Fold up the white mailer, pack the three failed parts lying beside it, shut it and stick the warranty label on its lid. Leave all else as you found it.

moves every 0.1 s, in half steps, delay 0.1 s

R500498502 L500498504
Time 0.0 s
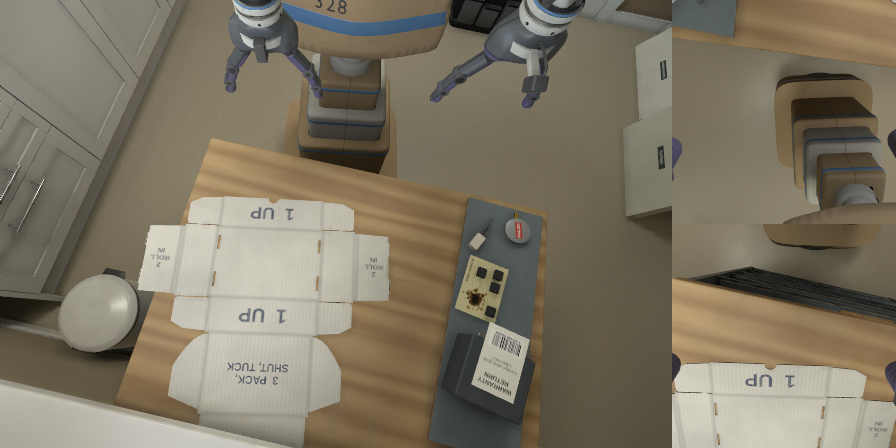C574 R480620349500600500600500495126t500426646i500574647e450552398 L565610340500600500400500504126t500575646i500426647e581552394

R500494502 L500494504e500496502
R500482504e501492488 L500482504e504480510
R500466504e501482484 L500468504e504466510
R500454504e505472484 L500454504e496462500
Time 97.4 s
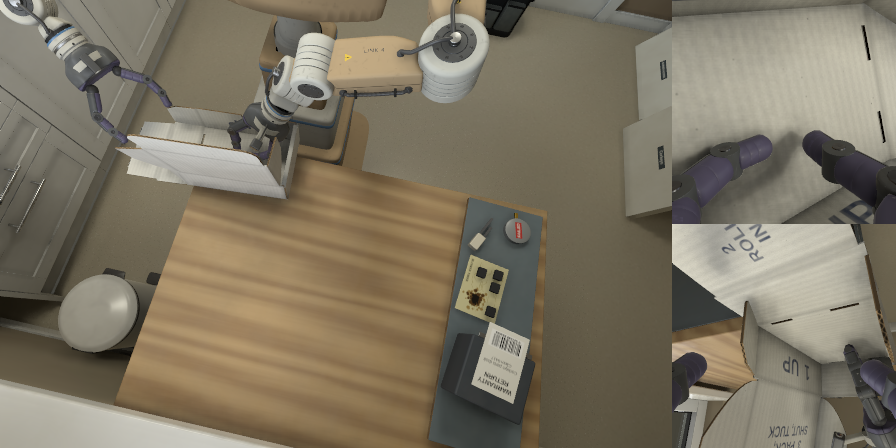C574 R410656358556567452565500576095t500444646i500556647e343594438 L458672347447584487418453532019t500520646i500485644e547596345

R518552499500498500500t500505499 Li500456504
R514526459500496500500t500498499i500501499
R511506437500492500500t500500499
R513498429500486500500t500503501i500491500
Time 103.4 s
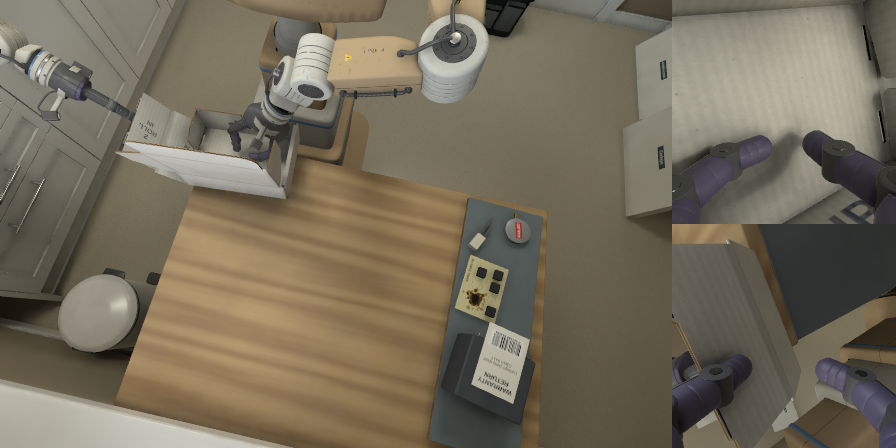C574 R404658357577558474455578544040t500471646i500528647e344594429 L458672347447584487418453532018t500520646i500485644e547597344

R531478484473480513500
R533480486473478511500
R535482486473478511500t500499500
R535486488473480513500
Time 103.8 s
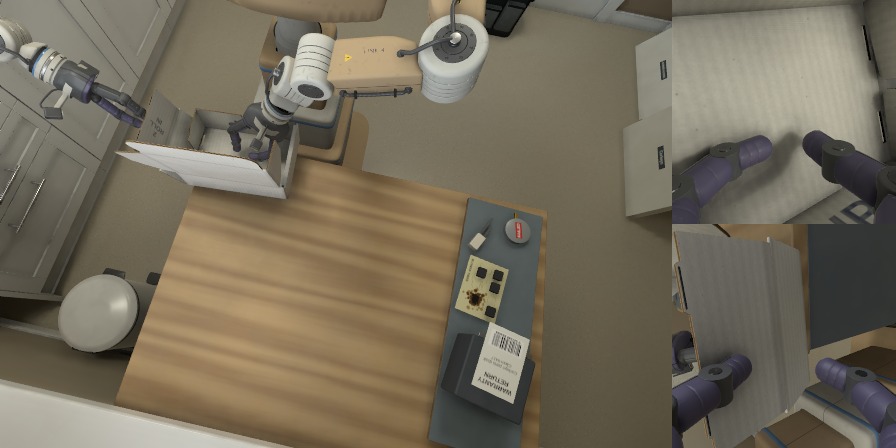C574 R410654354576560474443580519040t500471646i500528647e345593426 L458672347447584487418453532018t500520646i500485644e547597344

R537488488473480513500 Li500460506
R541490488473478513500
R543496488479482511500t500499500
R548510490488490507500e513504469
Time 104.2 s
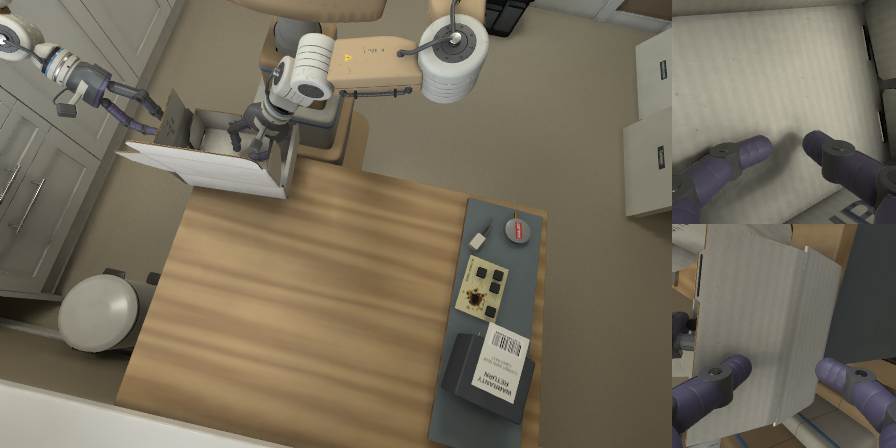C574 R418652351574562473435575493040t500471646i500528647e346593421 L458672347447584487418453532018t500520646i500485644e547597345

R544524494496498502500 Li500459506
R536530496
R526534497
R520534499500502502500t500501500
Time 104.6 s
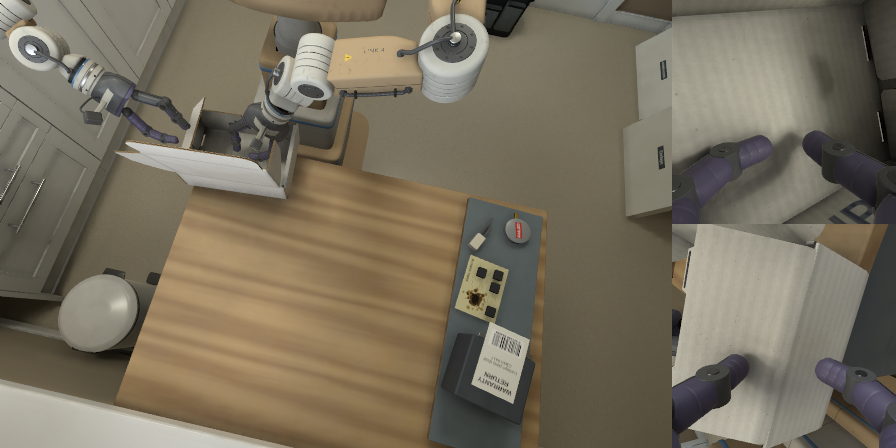C574 R426657349574562473434574489042t500469646i500528647e349595416 L458672347447584487418453532019t500520646i500485644e547596345

R518530499500502510500t500504500
R516520501503506524500
R514510503506510534500t500505500 Li500459505
R512508503508510536500t500504500
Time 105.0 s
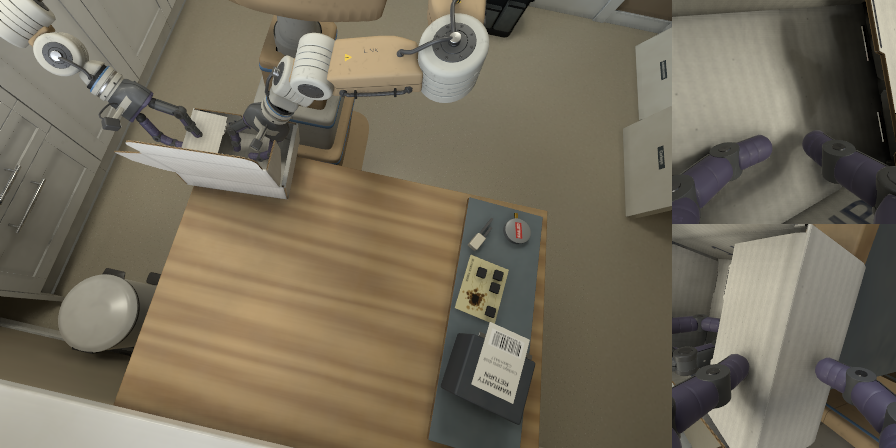C574 R429662349566570472426567492041t500470646i500528647e351597412 L458672347447584487418453532019t500520646i500485644e547596345

R512512501508510536500
R512516499506510538500
R510522500506510540500
R508526500506512540500t500503499
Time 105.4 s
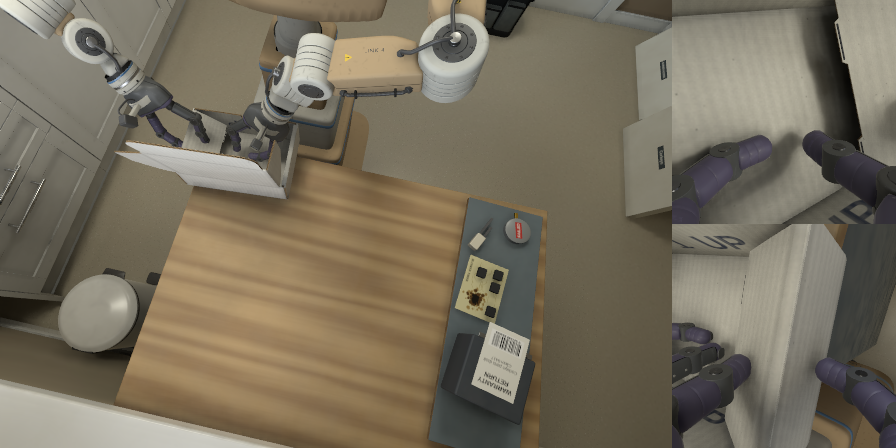C574 R431665349544585471411546499040t500471646i500528647e357593402 L458672347447584487418453532019t500520646i500485644e547596345

R506522500506510534500
hold
R500502500500502506500
Rt500501500
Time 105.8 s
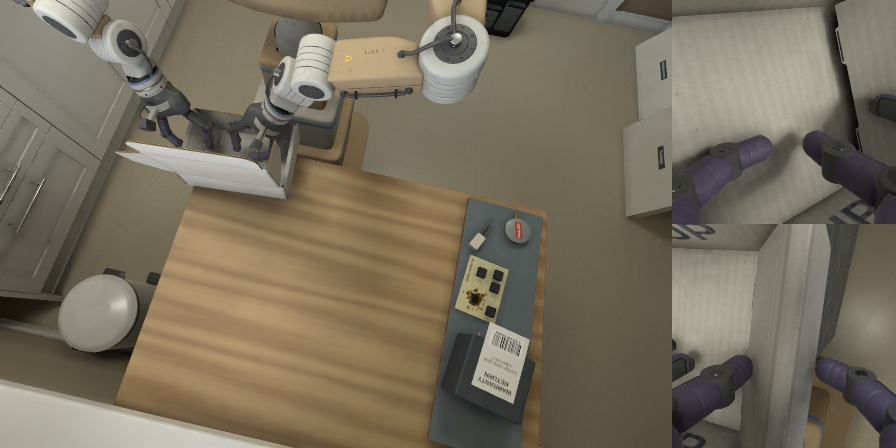C574 R432669349527592472404529505038t500473646i500528647e366591391 L458672347447584487418453532018t500520646i500485644e547597345

hold
R500500500500500502500t500500501i500494500
R500502500502502508500t500499501 Li500458505
R500504500503504512500
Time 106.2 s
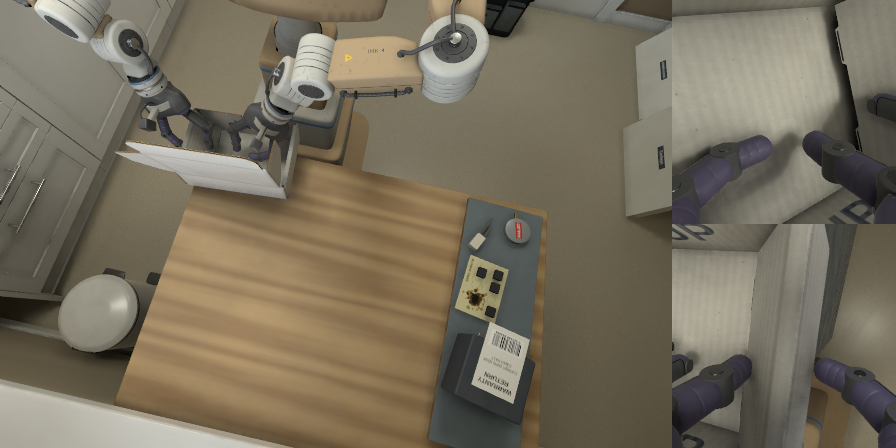C574 R432669349525592471404528505037t500472646i500526647e367591391 L458672347447584487418453532019t500520646i500485644e547596345

R498504500501504512500t500501500i500494500
R496502500501504512500t500508498i500491497
R496502502503504512500t500517495i500479492
R496502500502502510500t500525491i500471485
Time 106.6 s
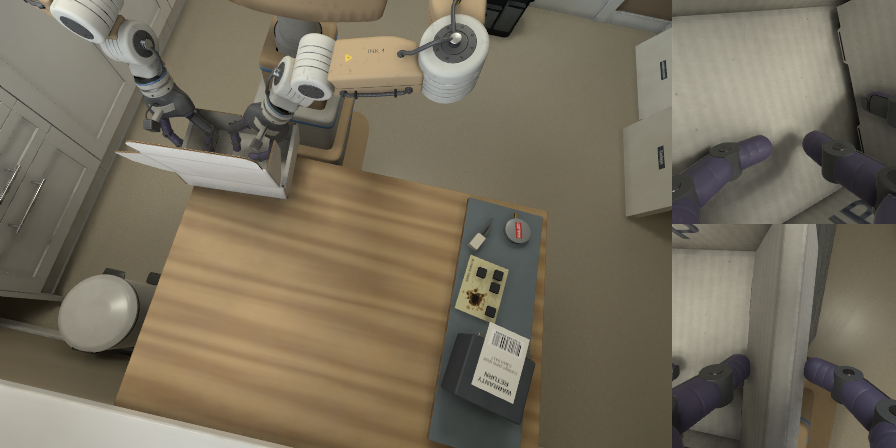C574 R431670349516595472402519508029t500473646i500519646e371589387 L458672347447584487418453532019t500520646i500485644e547596345

R496500500i500473487
R496498502500500502500t500520492i500472486
Ri500473487
R498498502500500500500
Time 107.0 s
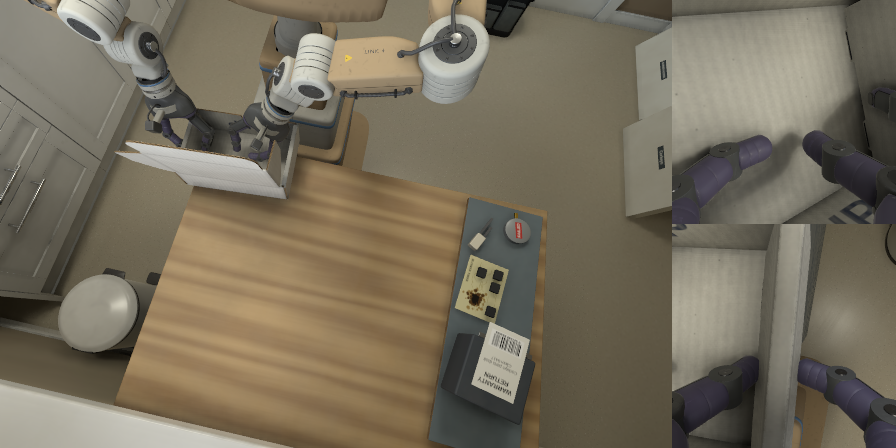C574 R430671349513595472402516509018t500479645i500514644e374589385 L458672347447584487418453532019t500520646i500485644e547596345

R498498500500498494500
R496498500497496488500
R494500500497496482500
R494500500497494478500
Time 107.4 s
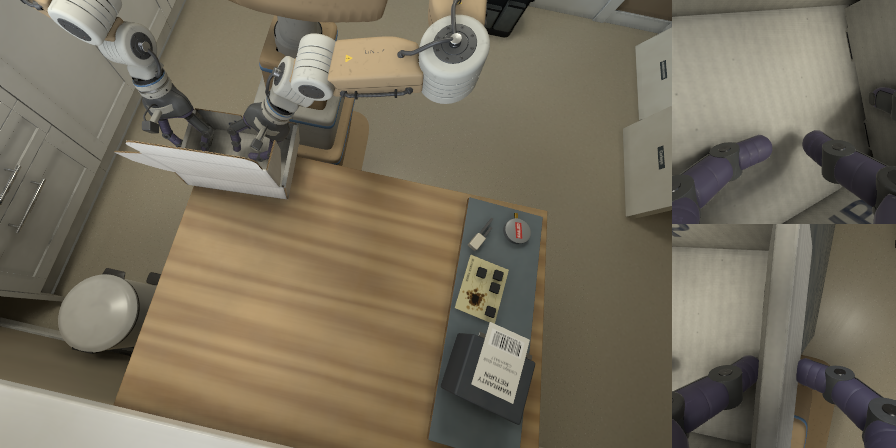C574 R430671349519594472403521507018t500478645i500513644e371590387 L458672347447584487418453532019t500520646i500485644e547597345

R492498500495494476500
R492498500495494476500t500522491i500476488
R492498500497494476500i500478489 Li500457505
R494496500497494476500
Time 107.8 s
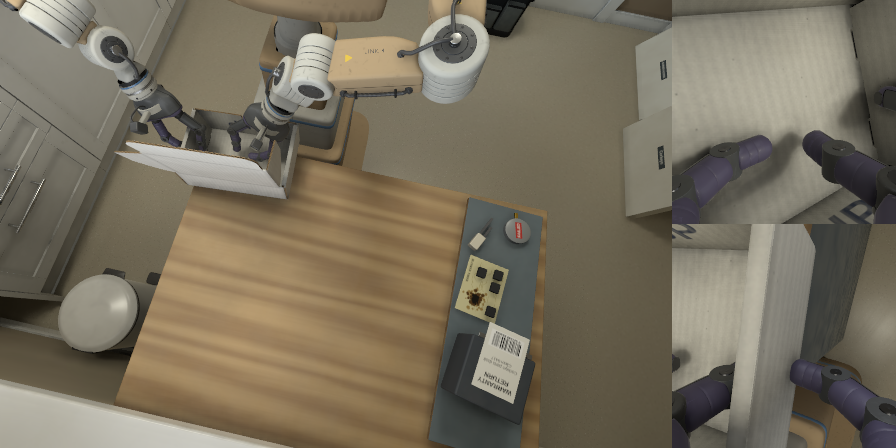C574 R429671349535589471407537502014t500479645i500510643e362594396 L458672347447584487418453532019t500520646i500485644e547596345

R496496500495494478500
hold
R500494500498500502500t500515493i500482491e500488496
R502492500503504514500e517480473
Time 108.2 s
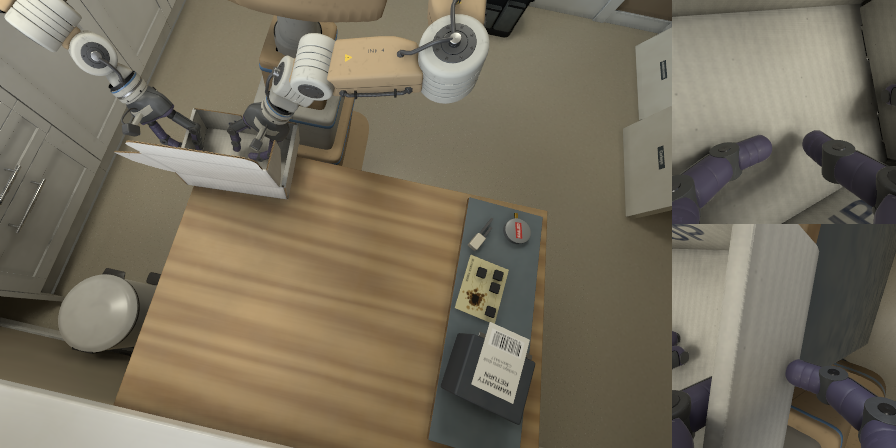C574 R428671349544585471411546499009t500483644i500509643e357596403 L458672347447584487418453532019t500520646i500485644e547596345

R504492502503508524500t500516493i500481491
R504494502503508528500t500517493i500480491
R504496502503508530500t500511496i500489496
R504498502505508530500t500505498i500496499
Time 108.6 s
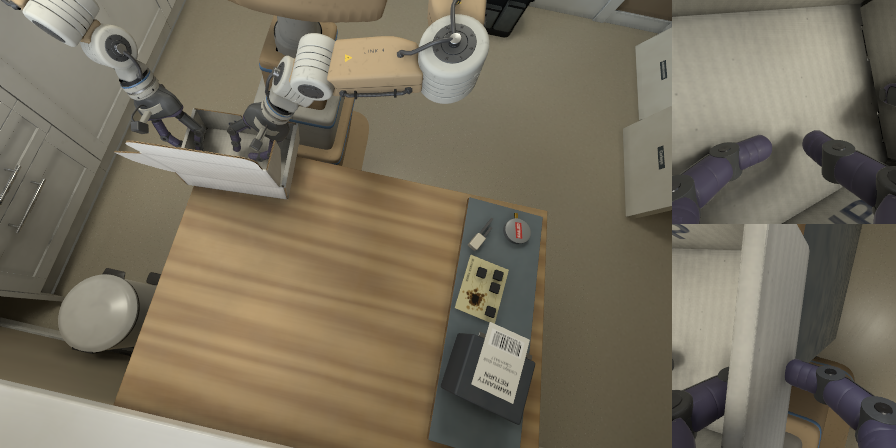C574 R428671349527592471405529505005t500485644i500507643e363592395 L458672347447584487418453532019t500520646i500485644e547596345

R504502500505508528500
R502506500503506524500i500495498
Rt500509498i500490497
Rt500511497i500487495
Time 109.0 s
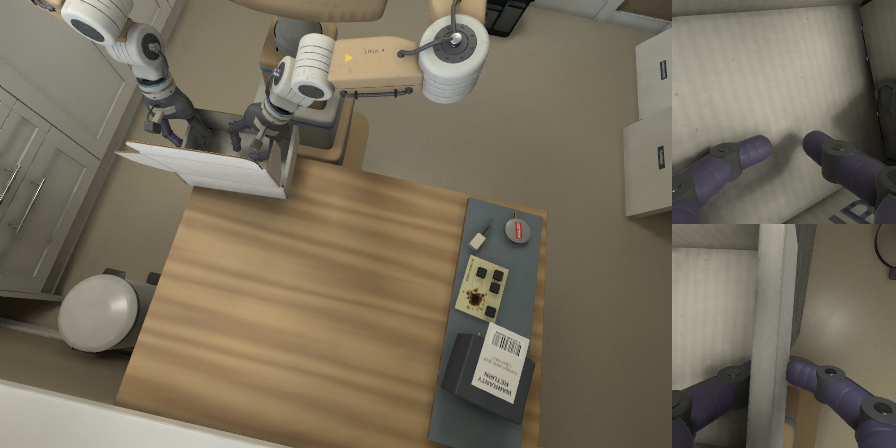C574 R429671349508596472401511510006t500485643i500508643e375588384 L458672347447584487418453532019t500520646i500485644e547597345

R500504502502500502500t500513495i500484493
R500504502t500515494i500482491
R500504502500500500500t500517492i500479489
Rt500518492i500478488 Li500456505
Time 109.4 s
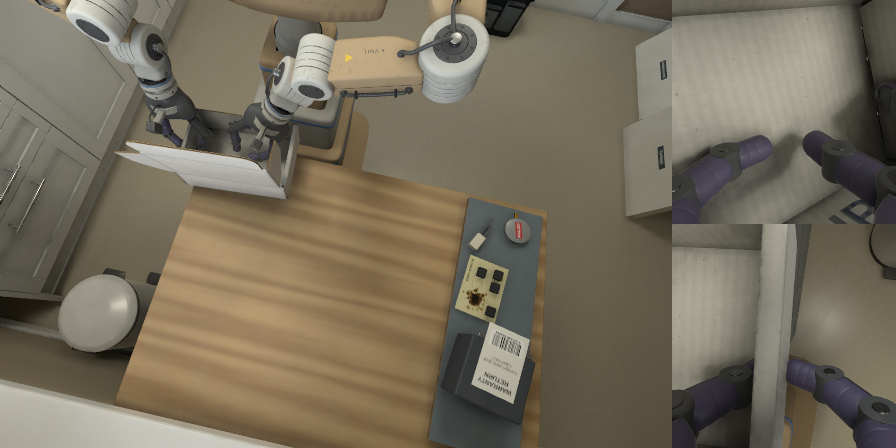C574 R429671349507596473401510511004t500486644i500507644e376588383 L458672347447584487418453532019t500520646i500485644e547597345

Rt500519491i500477487
R500502502500500498500
R500500502499496488500i500477488
R498498502499494482500
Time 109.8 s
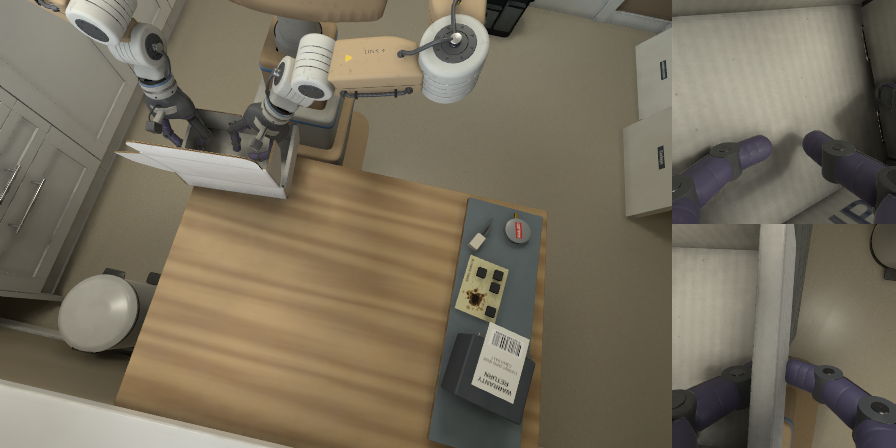C574 R429671349508596472401511510003t500487644i500506644e376588384 L458672347447584487418453532019t500520646i500485644e547597345

R500502502500500496500
R502506502503504512500
R504506500503502514500 Li500456504
hold
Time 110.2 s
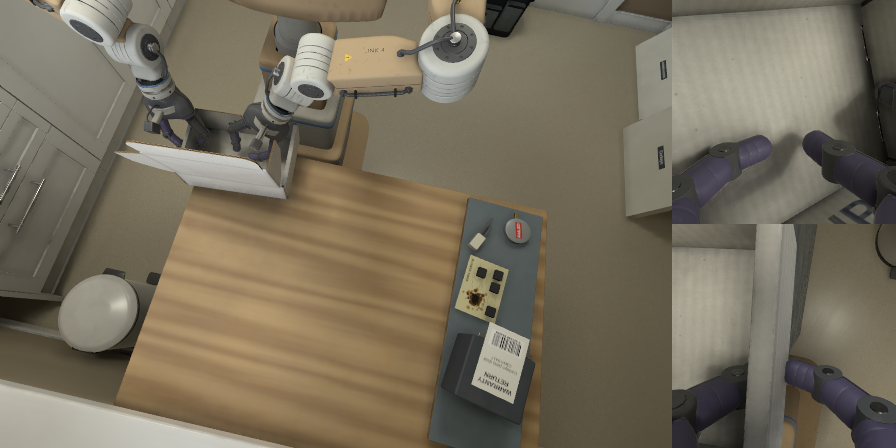C574 R428671349508596473401511510003t500486644i500506644e374588384 L458672347447584487418453532019t500520646i500485644e547596345

R500506502
hold
R500506502500500496500
R500500502499498488500
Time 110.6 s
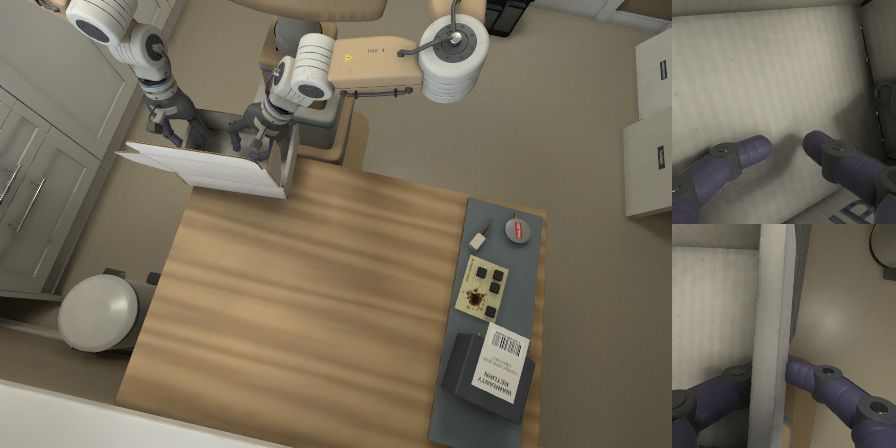C574 R428671349507596473401510510003t500486644i500506644e376588383 L458672347447584487418453532019t500520646i500485644e547597345

R498498502497496484500
R500504502500498498500
R502510502503504512500
R504510500503504512500
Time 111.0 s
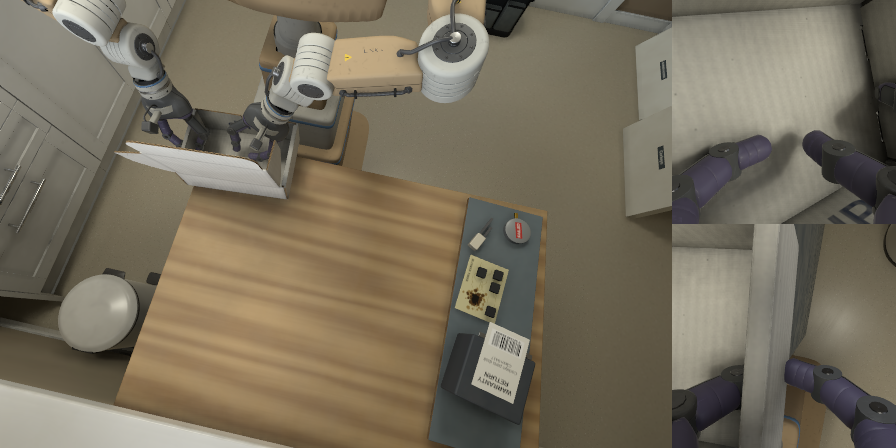C574 R428671349511595472401514509003t500486644i500506644e372589386 L458672347447584487418453532019t500520646i500484644e547596345

hold
R500508502500500502500
Ri500478489
hold
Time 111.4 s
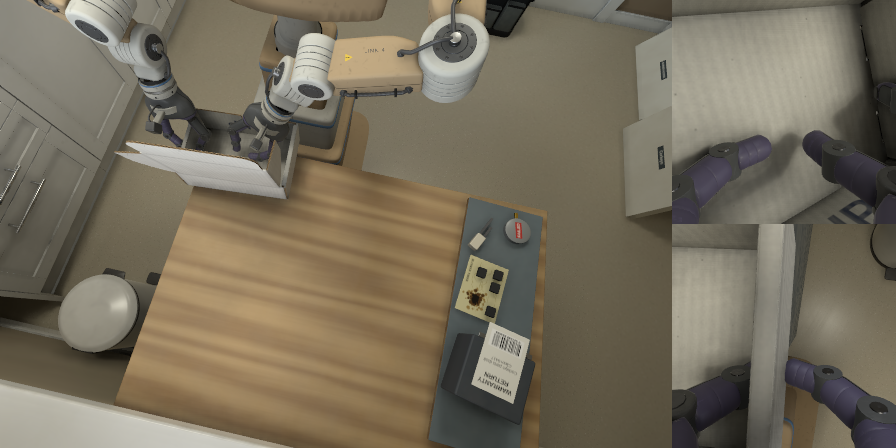C574 R428672349507596472401511511003t500486644i500506643e376588384 L458672347447584487418453532019t500520646i500484644e547597345

R500508502502500498500
R500502502499496488500
R498498502499494484500
R500506502500500498500
